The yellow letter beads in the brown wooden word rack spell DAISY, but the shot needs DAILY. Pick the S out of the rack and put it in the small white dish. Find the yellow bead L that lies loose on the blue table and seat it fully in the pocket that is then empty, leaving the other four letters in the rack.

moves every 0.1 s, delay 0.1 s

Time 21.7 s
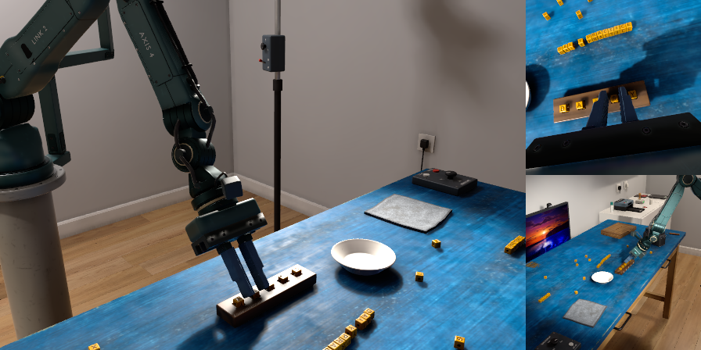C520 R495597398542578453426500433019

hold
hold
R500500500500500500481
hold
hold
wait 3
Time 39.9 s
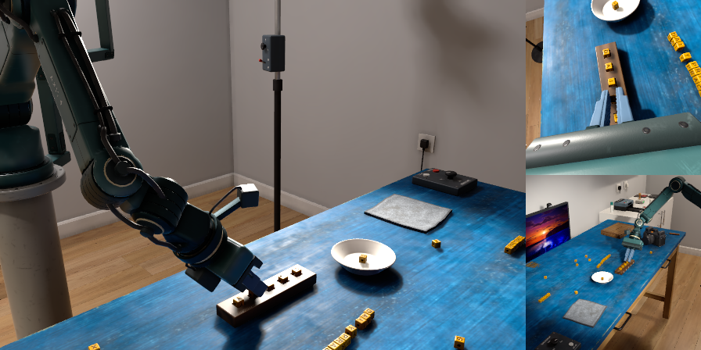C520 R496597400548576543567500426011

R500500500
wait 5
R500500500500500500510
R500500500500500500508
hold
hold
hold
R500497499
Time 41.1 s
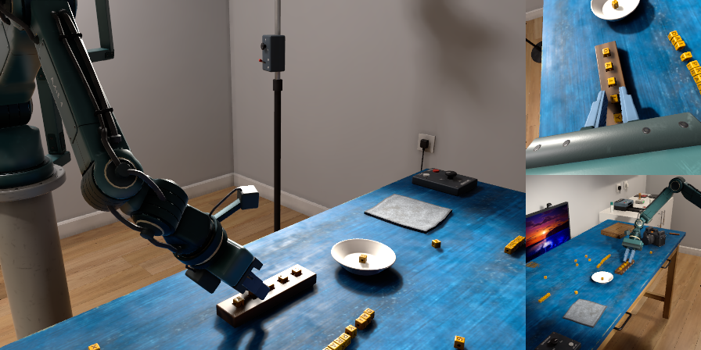C520 R496597400548576543567500426019

R500493500
R500485499
R499478499500500500540
R496469496500500500540
R491463492500500500540
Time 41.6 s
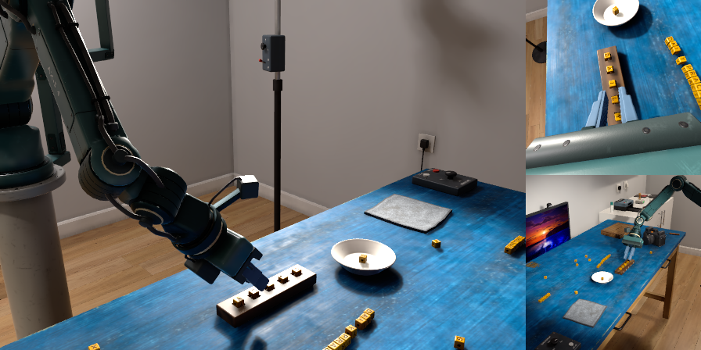C520 R496592400548576543567500426019

R488462489500500500540
R487466488500500500529
R489475490
R492483492
R495490495
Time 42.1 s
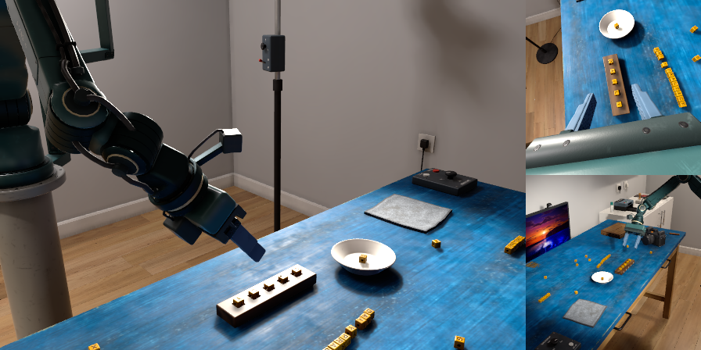C520 R490576395548577543567500426060

hold
hold
hold
hold
hold
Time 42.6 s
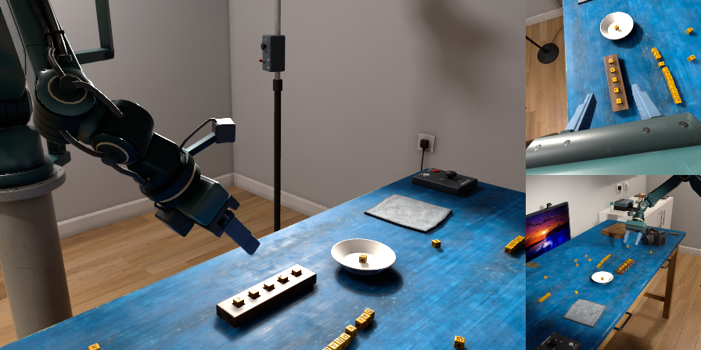C520 R489573394548577543567500426060

hold
hold
hold
hold
hold
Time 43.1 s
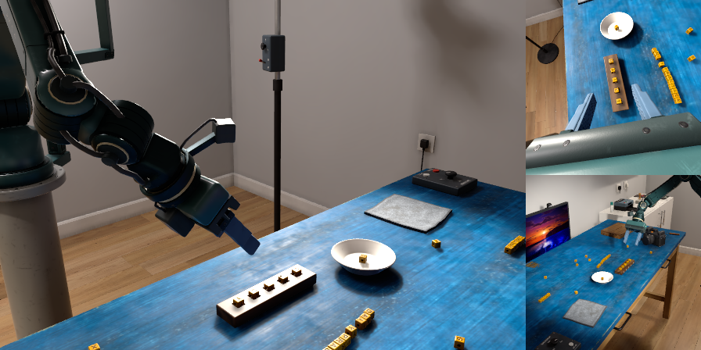C520 R489573394548577543567500426060

done
